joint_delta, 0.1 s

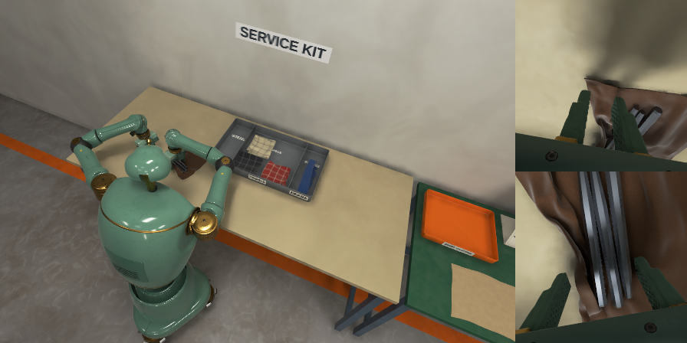R joints 112 -5 -83 85 128 -113 -125, 479 116 35, 3 9 -100, 95 -32 0, 74. L joints 103 65 -72 114 146 -113 -21, 477 258 40, -10 -30 -95, 95 -33 0, 26. Torso joints 149. Base. Camera -352 -580 1287, 60 17 -78, 36 -93 7

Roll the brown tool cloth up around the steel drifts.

R522510493518534485519488 L514490489513490485531500 B500500500
